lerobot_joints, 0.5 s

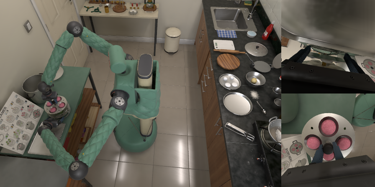R joints 143 -7 -133 99 -28 53 139, 642 211 929, 0 0 -100, -98 -20 0, 30. L joints 107 75 -119 118 145 -47 104, 639 294 807, 3 -85 -53, 100 3 0, 110. Torso joints 453. Base. Camera -198 1069 2274, 7 -60 -80, -100 -9 -2
{"right_j1.pos": 143.1, "right_j2.pos": -6.5, "right_j3.pos": -132.9, "right_j4.pos": 99.0, "right_j5.pos": -28.3, "right_j6.pos": 52.9, "right_j7.pos": 139.5, "right_grip.pos": 27, "left_j1.pos": 107.3, "left_j2.pos": 75.5, "left_j3.pos": -118.6, "left_j4.pos": 117.5, "left_j5.pos": 145.2, "left_j6.pos": -47.0, "left_j7.pos": 103.6, "left_grip.pos": 100, "t1.pos": 452.6, "forward.pos": 0.0, "left.pos": 0.0, "turn_left.pos": 0.0}

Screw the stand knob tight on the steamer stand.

{"right_j1.pos": 141.8, "right_j2.pos": -5.5, "right_j3.pos": -131.6, "right_j4.pos": 98.8, "right_j5.pos": -30.6, "right_j6.pos": 53.9, "right_j7.pos": 134.1, "right_grip.pos": 40, "left_j1.pos": 107.3, "left_j2.pos": 75.5, "left_j3.pos": -118.6, "left_j4.pos": 117.5, "left_j5.pos": 145.2, "left_j6.pos": -47.0, "left_j7.pos": 103.7, "left_grip.pos": 100, "t1.pos": 452.5, "forward.pos": 0.0, "left.pos": 0.0, "turn_left.pos": 0.0}
